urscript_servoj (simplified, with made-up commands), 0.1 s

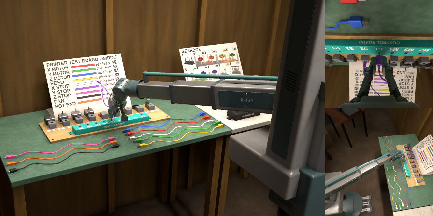R joints -28 80 163 143 -25 -50 37, 853 343 877, 60 -4 -80, -1 100 -6, 13. Torso joints 708. Base. Camera -798 1046 1691, 79 -47 -40, -49 -87 4
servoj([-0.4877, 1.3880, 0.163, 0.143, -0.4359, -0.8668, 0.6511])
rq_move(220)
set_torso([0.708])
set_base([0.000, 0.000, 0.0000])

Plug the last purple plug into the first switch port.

servoj([-0.4873, 1.3847, 0.163, 0.143, -0.4345, -0.8646, 0.6520])
rq_move(255)
set_base([0.000, 0.000, 0.0001])
